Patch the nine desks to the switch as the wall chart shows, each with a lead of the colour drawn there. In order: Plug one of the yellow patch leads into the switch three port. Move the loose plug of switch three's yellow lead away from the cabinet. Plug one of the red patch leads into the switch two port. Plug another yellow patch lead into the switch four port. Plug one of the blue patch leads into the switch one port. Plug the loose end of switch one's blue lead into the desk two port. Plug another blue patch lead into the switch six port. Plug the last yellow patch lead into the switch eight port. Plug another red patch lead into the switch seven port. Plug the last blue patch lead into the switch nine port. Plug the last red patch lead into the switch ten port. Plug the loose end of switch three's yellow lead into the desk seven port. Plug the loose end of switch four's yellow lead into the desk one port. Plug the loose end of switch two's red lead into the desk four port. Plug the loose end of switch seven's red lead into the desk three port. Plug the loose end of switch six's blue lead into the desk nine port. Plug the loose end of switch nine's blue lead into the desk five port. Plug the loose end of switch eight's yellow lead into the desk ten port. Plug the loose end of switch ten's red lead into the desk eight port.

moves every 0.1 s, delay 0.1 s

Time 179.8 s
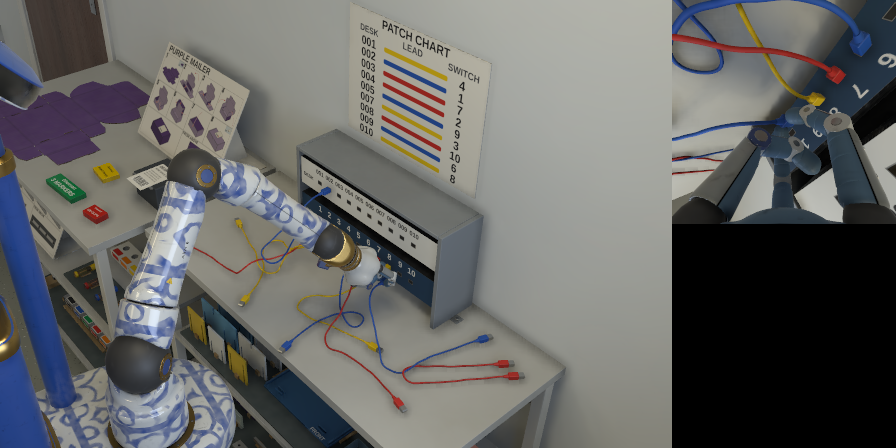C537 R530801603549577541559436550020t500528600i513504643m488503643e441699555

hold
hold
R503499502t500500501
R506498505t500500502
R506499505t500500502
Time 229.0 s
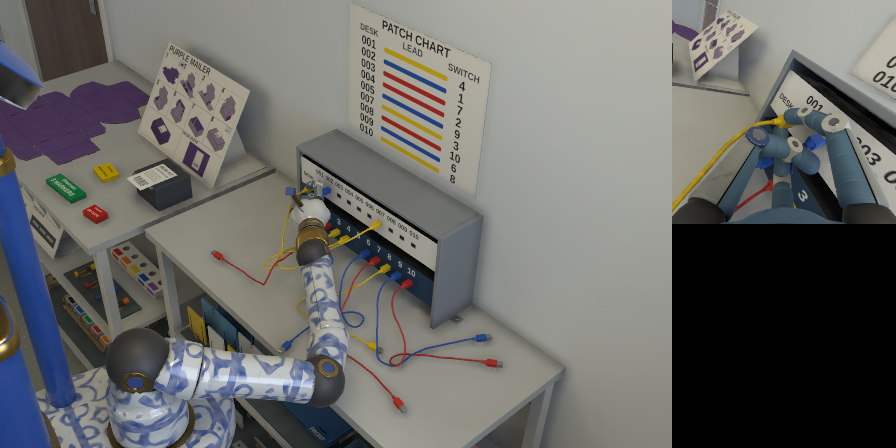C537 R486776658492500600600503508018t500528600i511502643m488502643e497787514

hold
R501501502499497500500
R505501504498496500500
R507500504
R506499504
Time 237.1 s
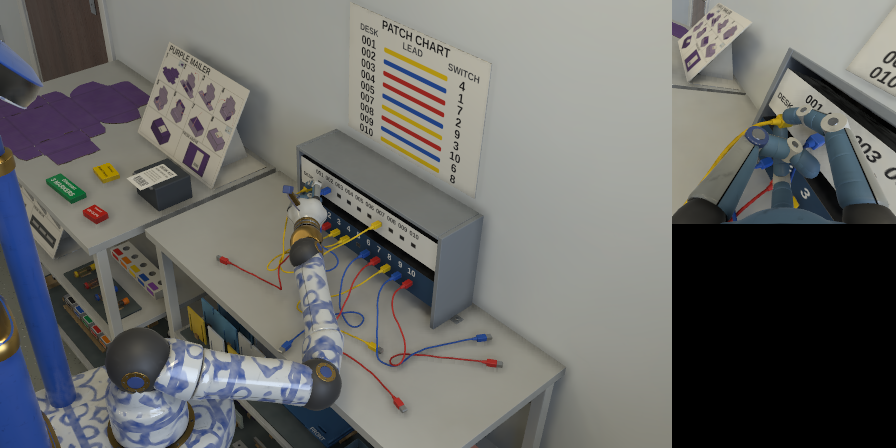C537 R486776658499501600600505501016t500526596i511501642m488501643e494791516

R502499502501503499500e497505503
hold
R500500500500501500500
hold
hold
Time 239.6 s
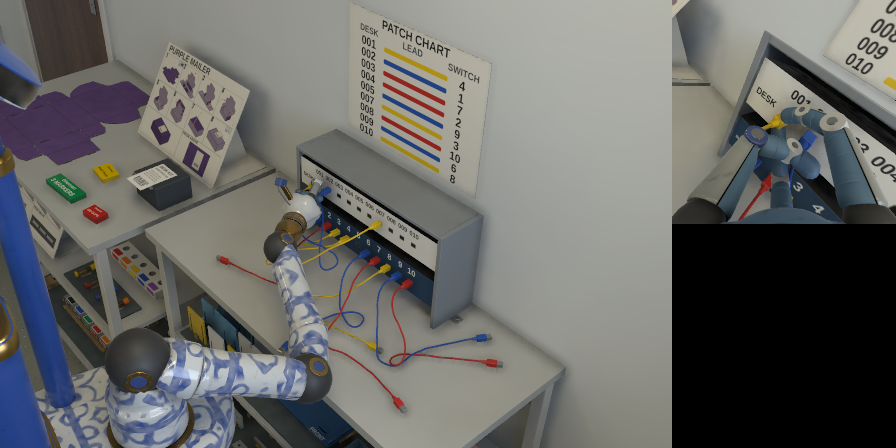C537 R490776661527501596596503473016t500526596i511499641m488499642e491795523

R503500501499507500500e500496507
R503500502499507500500e499497508
R504500502500506500500e499496507
Re500497504
hold
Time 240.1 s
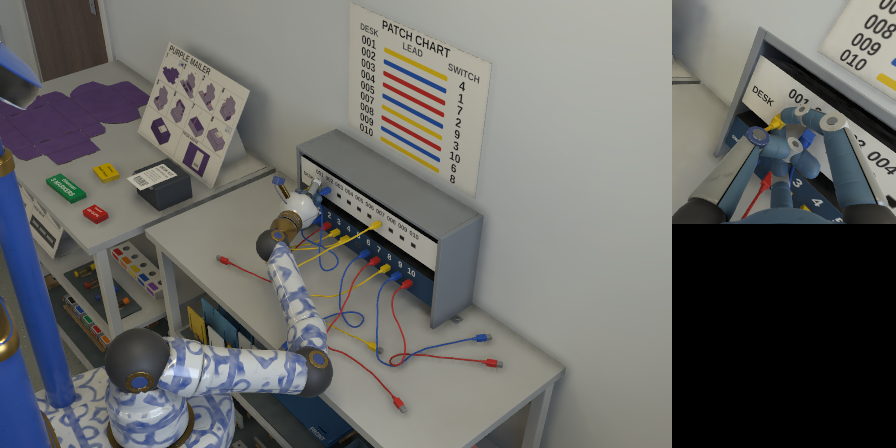C537 R490776661535502593593502465016t500525596i511498641m488499642e491792526

hold
hold
Rt500502504i508505499m492505499
hold
Rt500502505i508505499m492505499
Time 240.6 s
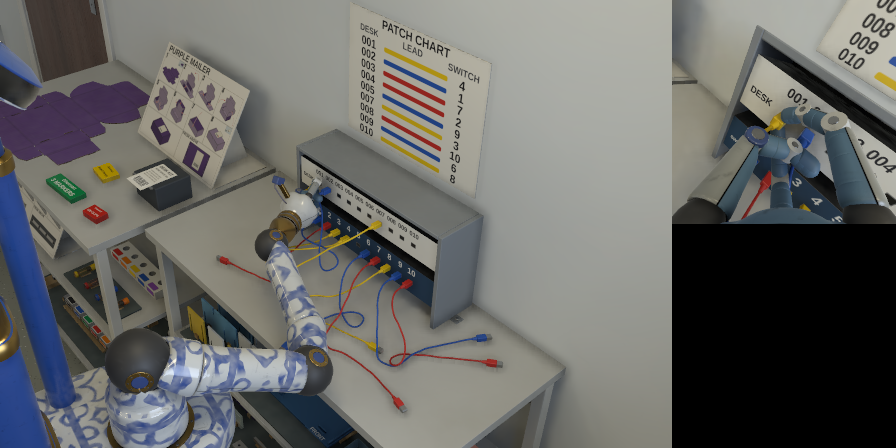C537 R491776661537501593593503463020t500527598i513500640m486500641e491792526

Rt500501504i510507501m491507500
Ri505507504m497506503
Ri499505504m501505504
Rt500499500i495502503m505502503
Ri497501503m503502503
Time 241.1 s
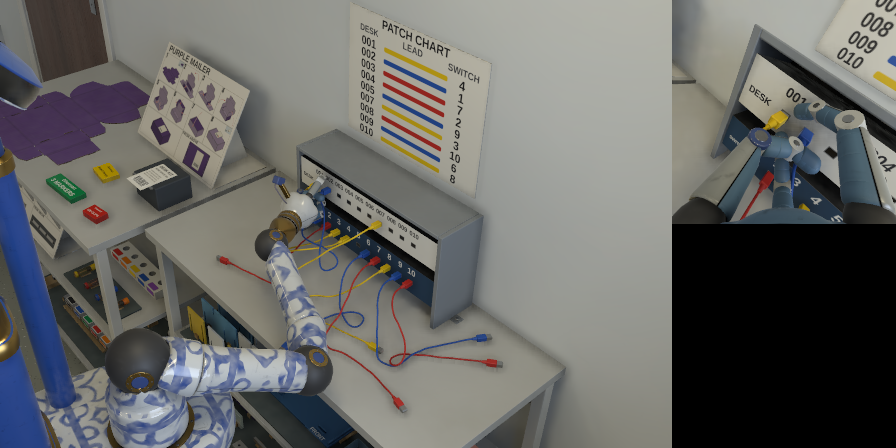C537 R491776661537501593593503463033t500528600i521509644m479509644e491792526

hold
Rt500500501i500501502
Ri500502502m501501502
Rt500500502i500503502
Ri501505503m502502503
R501501501498498499500t500501503i501506503m502503502e504491499
R500501501497497497500i502507502m501505501e509482496
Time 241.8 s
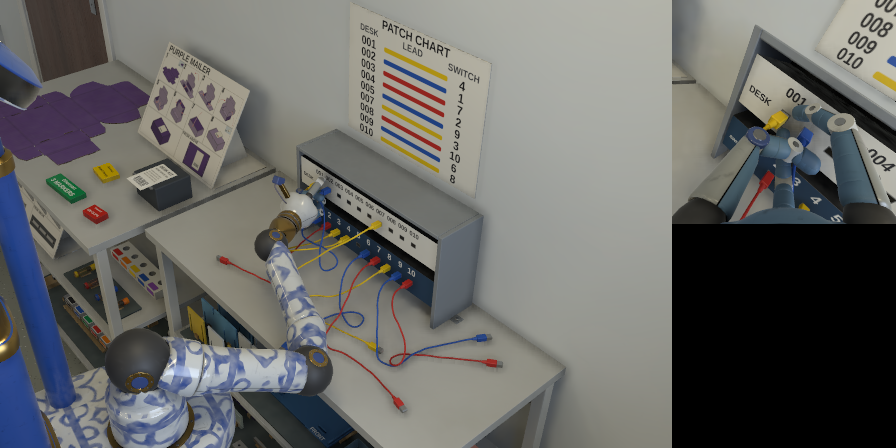C537 R491776661537501593593503463029t500528600i517509647m482509647e491792526

R499501501495495496500i503506501e513472495
R498500500493494495500e515464494
R497500499492493494500i501497498m497497498e515458493
R496500497492492494500i501493497
R496500496491492494500i499494497m499497498
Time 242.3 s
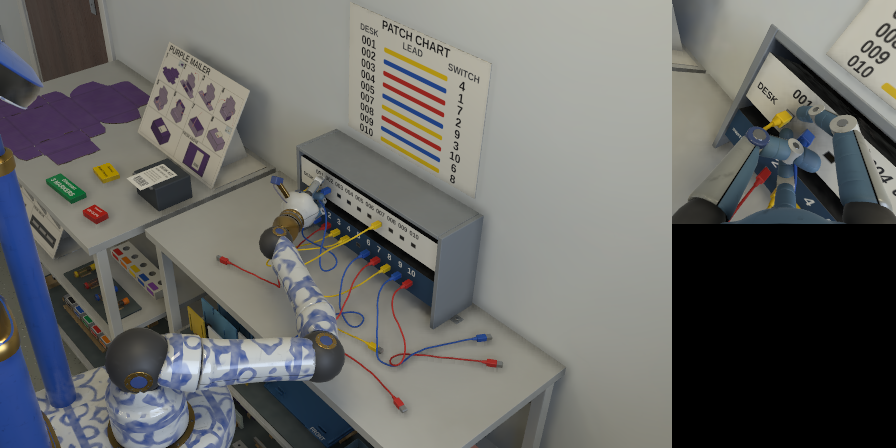C537 R489776660529507595595492471034t500529602i519514648m483513648e497778523

R495499497490492494500i499499500m500501500
R496499498492494495500i499502501
Rm501501501
Ri500501501
hold
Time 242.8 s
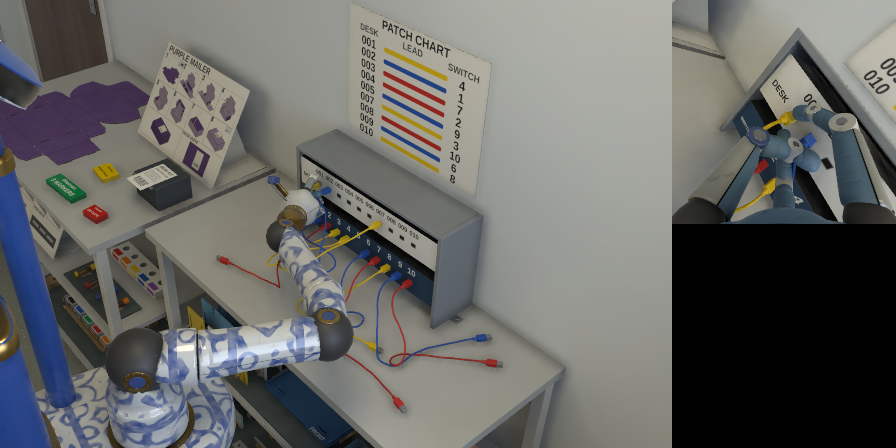C537 R487776659520517597597480483032t500529602i518510646m481511647e500763521

R499499499498499499500
R497499498495496497500
R496499498493494496500
R497499498493494496500
R497499498494495497500
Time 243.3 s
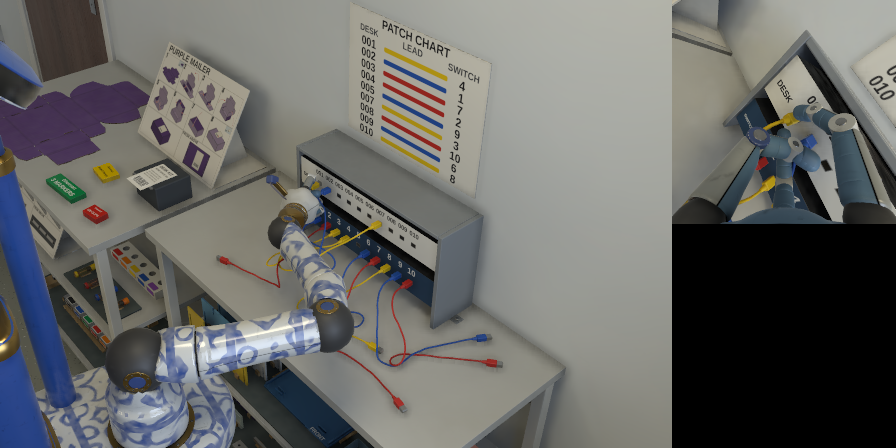C537 R486776658516522596597476490031t500529603i518510647m482510647e501755520

R497499498495497498500
R498499499496498498500
hold
hold
Ri492496501m508495501
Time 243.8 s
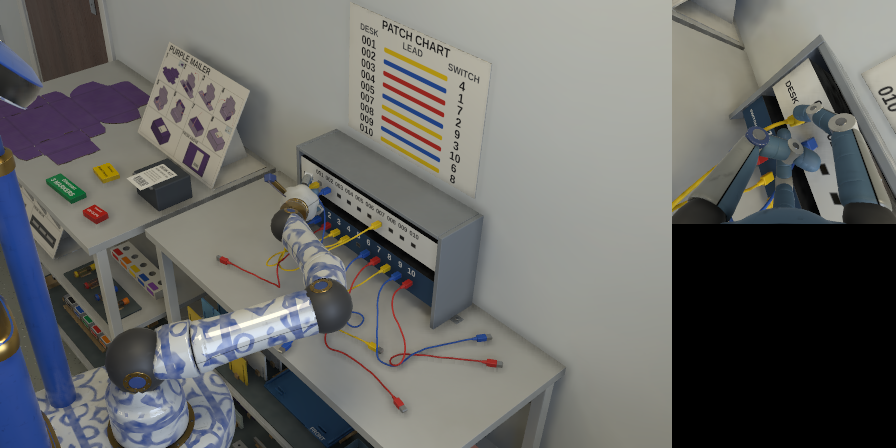C537 R485776658512529595596471497032t500529602i518510647m482510647e500745521

Ri489494498m511494498
Ri488493497m513493497
Ri489494495m511494495
Ri486492493m511495495
Ri485493492m515493491
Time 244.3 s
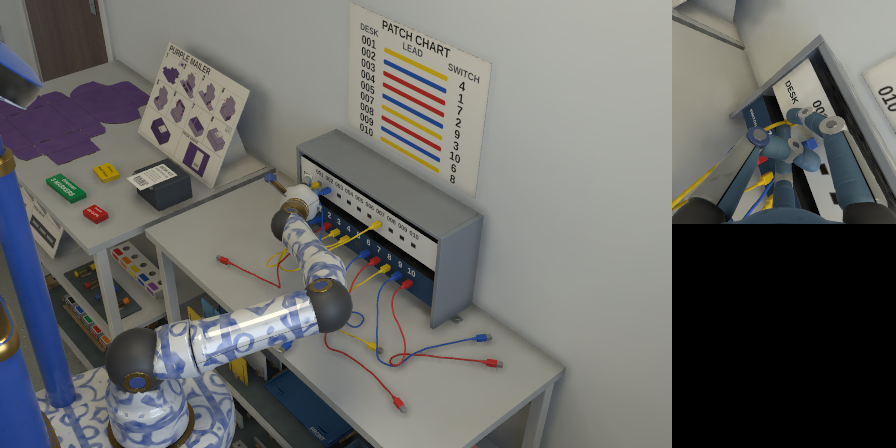C537 R485776658512529595596471497019t500529602i511505647m490504646e500745521

Rm515494492
Rt500499499
Rt500499498m514496493
Rm513497493
hold
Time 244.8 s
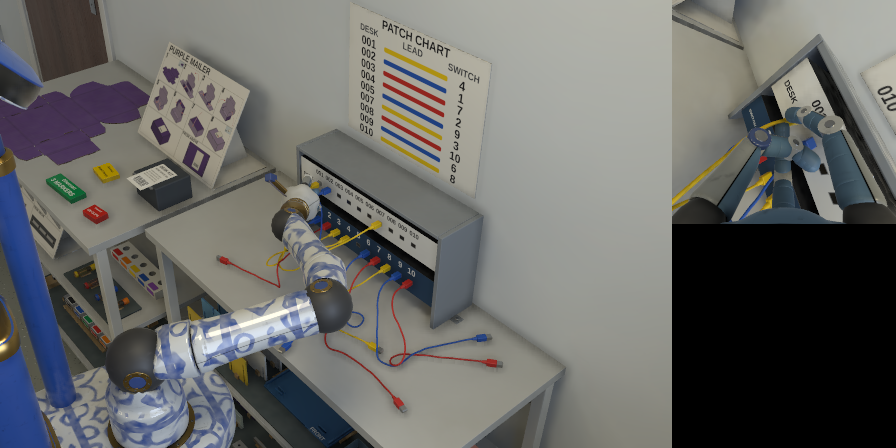C537 R485776658512529595596471497016t500528601i511504647m492502646e500745520

hold
R501499501501502499500
R503498502501505499500
R505498503501506498500
R506499504501506498500
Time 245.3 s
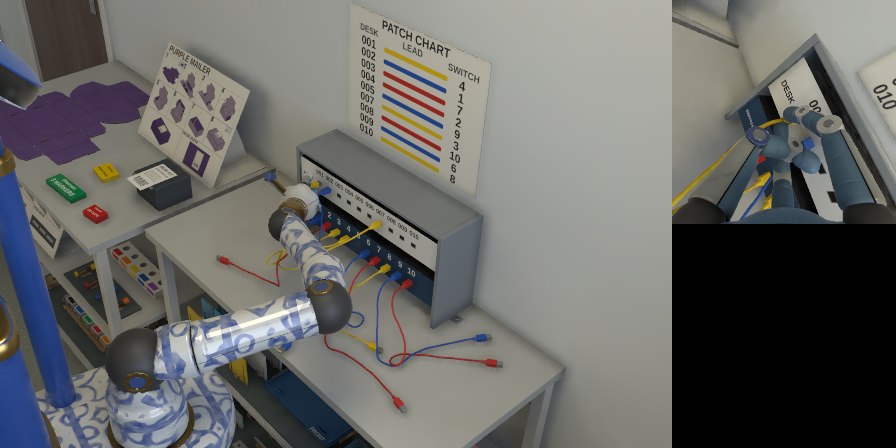C537 R486775658516527595595470492015t500528600i511501646m492500645e500746521

R507500504502506498500
R508500505502506498500
R509500506502506498500t500500499i486500494m512505496
R510501507501507498500m511508498
R511501508501507498500i487503496m510510499e497509511
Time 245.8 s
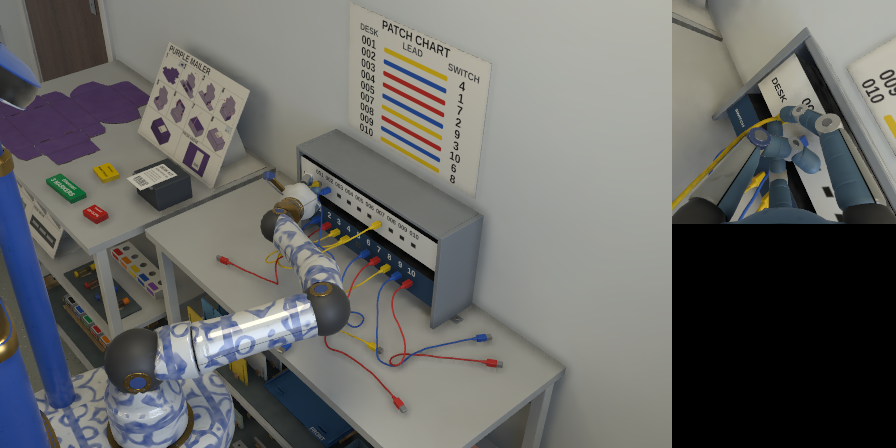C537 R488775659526523594593467482017t500528600i510497644m493491641e499750524

R512501508501507498500t500500501i486502495m512509498
R511502508i486503495
hold
R505503505
R501503503
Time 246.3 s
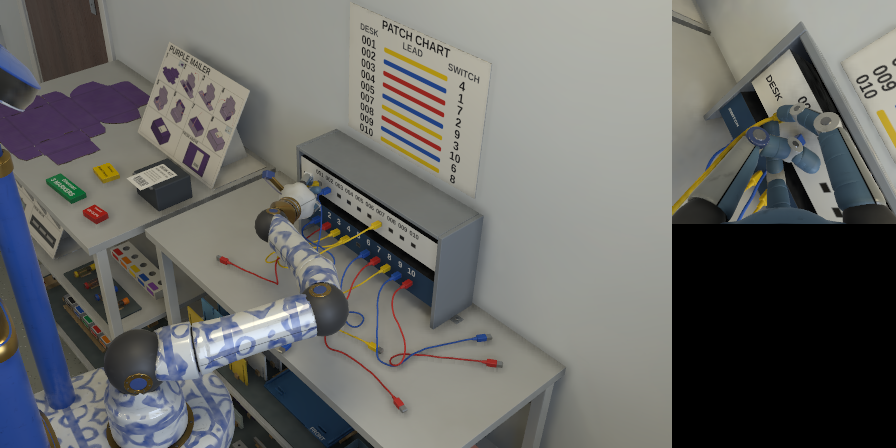C537 R489774660532522592591466476020t500528601i510494643m493488639e498752526

R497503501
R495503499
R497502499
Rt500500499
Ri485497492m512503495
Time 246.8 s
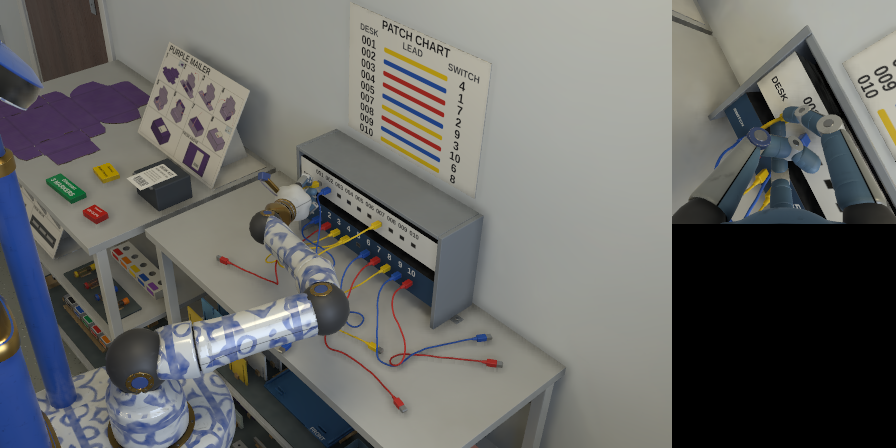C537 R487775659533522592591466475015t500528601i511501646m493496643e499752527

Rt500500501
R501501500500499501500
R501501500498491503500
R502500499495485505500t500500501
R504499500
R506499503500500500500e500502501
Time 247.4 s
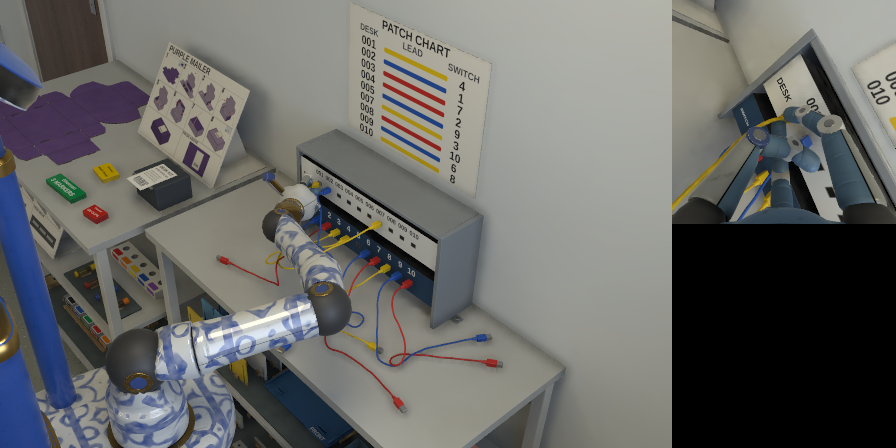C537 R487775659520526594594469489015t500528602i511501646m493496644e499749523

R507500505502505498500e499512508
R508500506502507498500e498510510
R509500507502508498500e497510512
R511500508502507498500t500500499i485501494m512507497
R512501509501506498500i486503495m512510498
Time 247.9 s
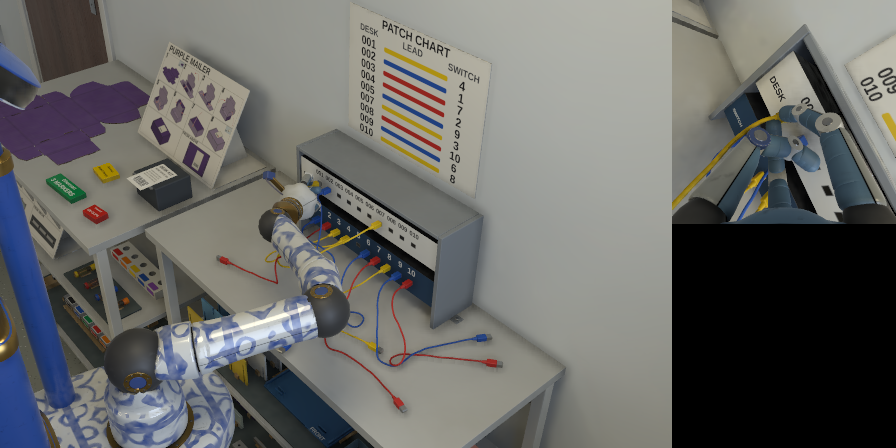C537 R488775660529523593592467480019t500528602i511496644m493489640e499752525

R513501509501505499500i485503495m512510498
R513501508t500500501
R511501506
R504501504
R498502501
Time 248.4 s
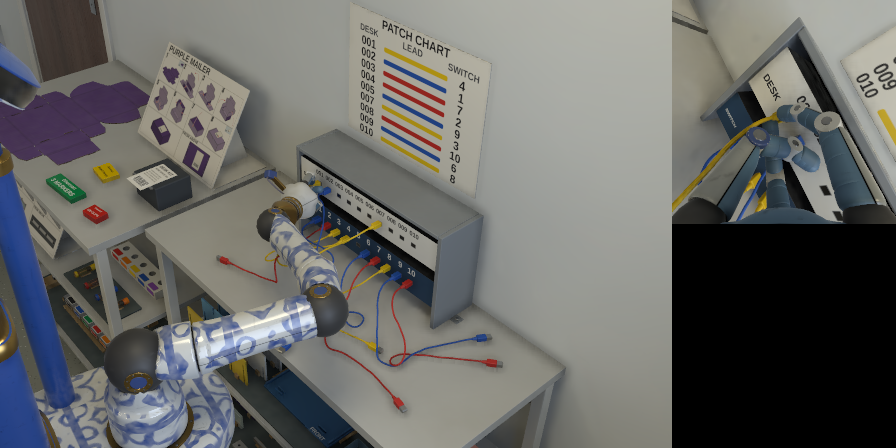C537 R490775660533521592591466476021t500528602i511494643m493486639e498753527

R494502498
R491502496
R494501497t500500498
Ri485496492m513501494
Rt500500499i486494491m513498492
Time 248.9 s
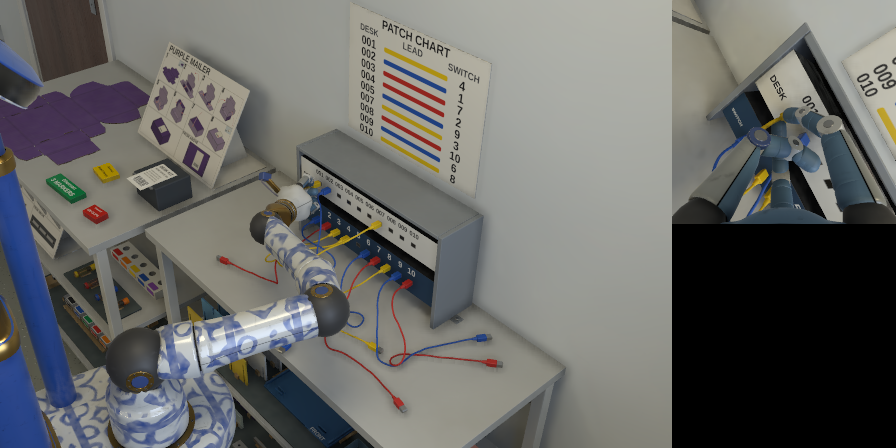C537 R487775659534521592590466474015t500528601i510502646m493497644e499753527

Rt500500501
Ri504503499m493504501
Rt500500502i508505500m492505500
Ri508505499m492505500
Ri509506500m491507501
Rt500500498i505505501m493508503
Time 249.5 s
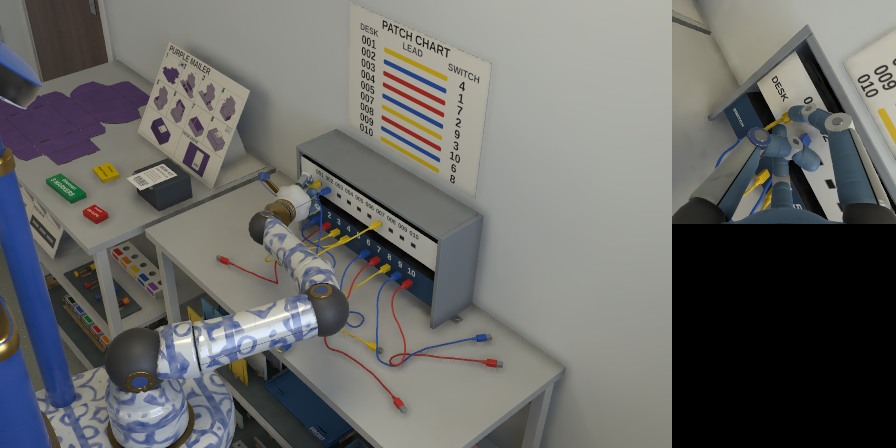C537 R487775659534521592590466474024t500528603i516506645m487501643e498753527

Ri502503502m496507503
Ri499502501m498505502
Ri498501501
Rm500502501
Rt500500501
Rm500502501
Rt500500502
hold
R500499498
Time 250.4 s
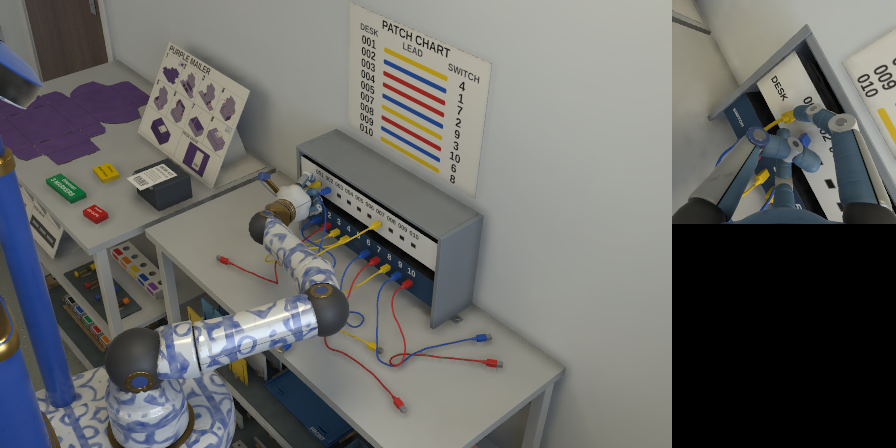C537 R487775659534521592590466474031t500528602i518511647m482510647e498753527

R499496492
R499491484
R498487476e506491478
R498484471e506489474
R499486474e504489478
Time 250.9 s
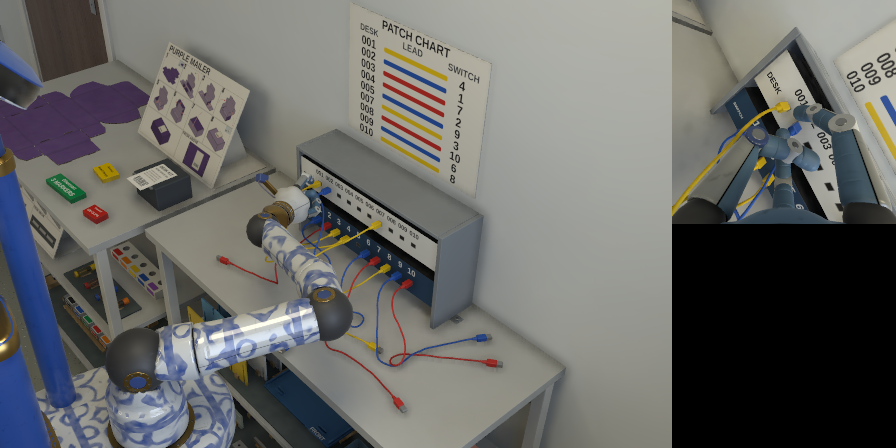C537 R486771651534521592590466474031t500528603i518511647m482509647e500751522

R499490482e503491483
R499495491e501496492
Re500498498
hold
hold
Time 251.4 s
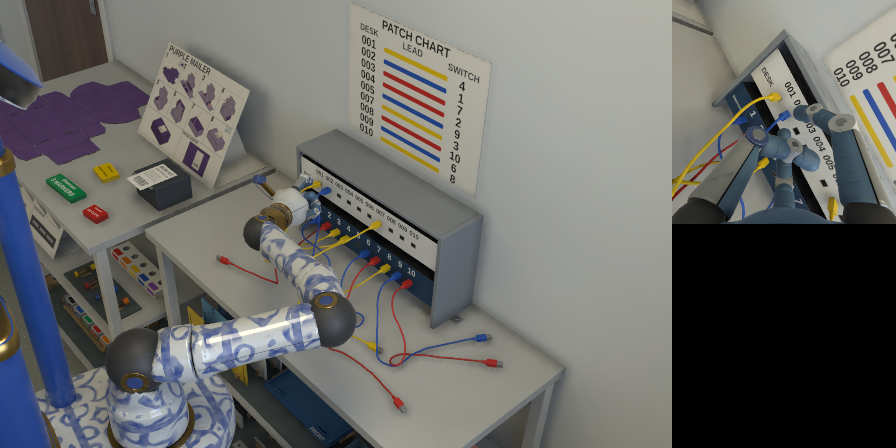C537 R486768644534521592590466474031t500528603i518511647m482510647e501747514

R494500498497494498500
R488501496494488496500
R483501494492482495500e498475483
R478502493490477494500
R474503492489473492500
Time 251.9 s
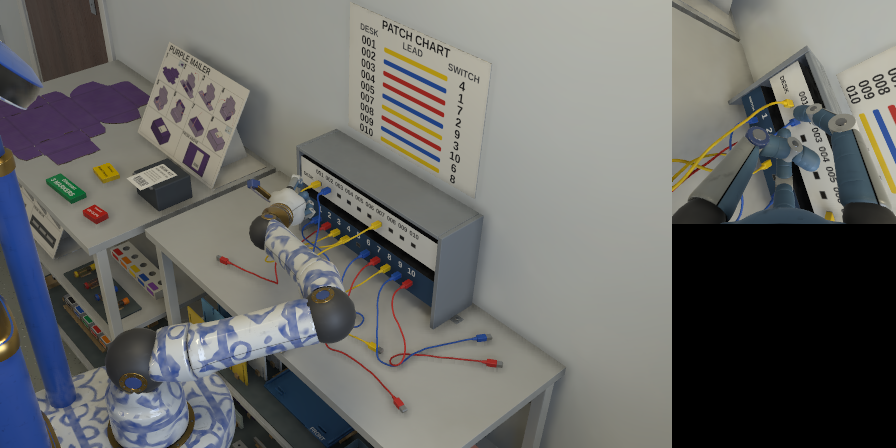C537 R480769643517528595591459496031t500528603i518511647m482511647e501741510

R471504492488470490500
R470504495488469489500
R471504498489470489500
R471504502489470488500
R471505505490470486500
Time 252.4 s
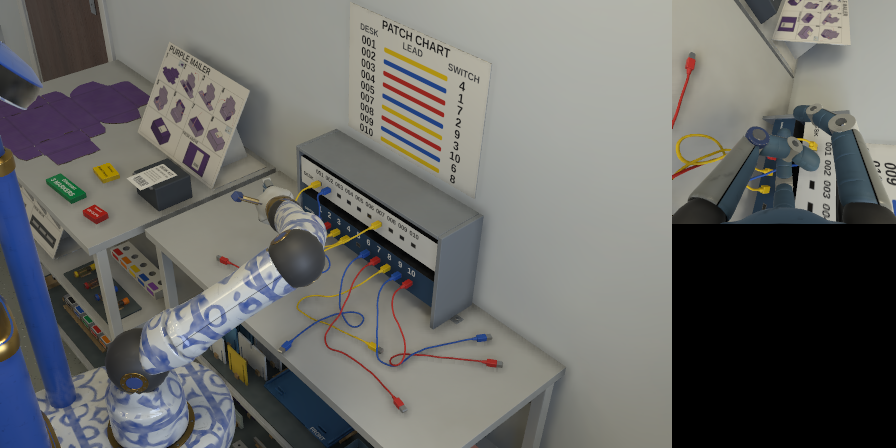C537 R463772640475547585569447550031t500528603i518511647m482511647e488710511

R471506507491471485500
R472509507492472485500
R475513507493472484500
R479518507495472484500
R483523505496473483500
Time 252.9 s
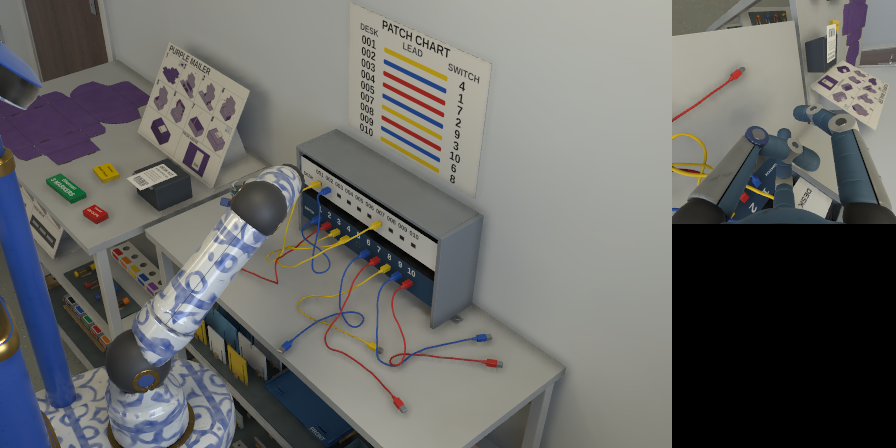C537 R448778643453568556516444581031t500528603i518511647m482511647e471700532

R486527504497474483500
R488529504499474483500
R489530504501474483500
R489530503502475483500
R489531503503476483500
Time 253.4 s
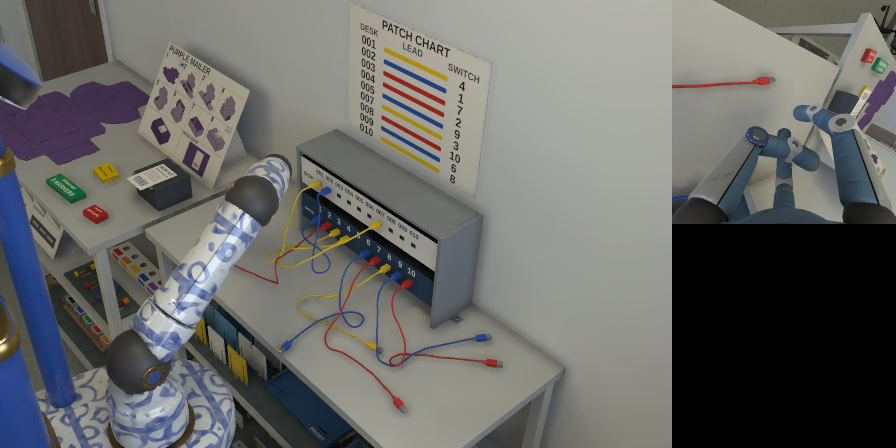C537 R441793644455584532458449575031t500528603i518511647m482511647e466708548

R490531503504479485500
R491531502504482488500
R495527501503488492500
R498522501502495496500
R499513500
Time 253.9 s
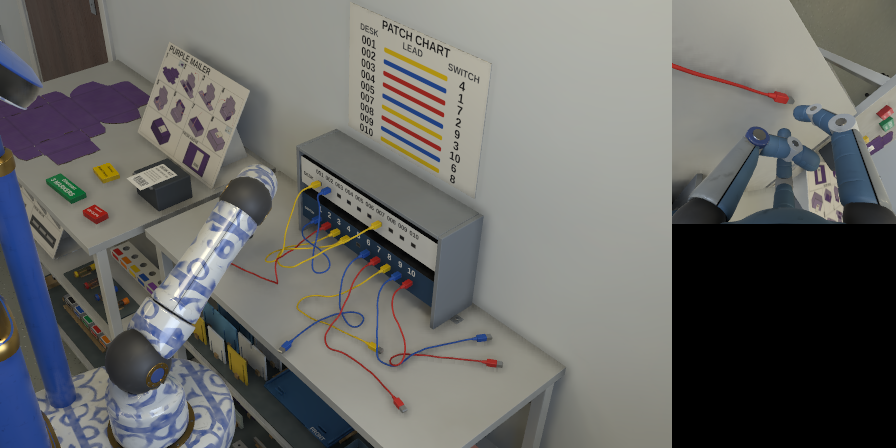C537 R437809645465591524427458554031t500528603i518511647m482511647e462714557

hold
hold
hold
R500505498505498506500
R500511497509497513500
R501516496511496517500
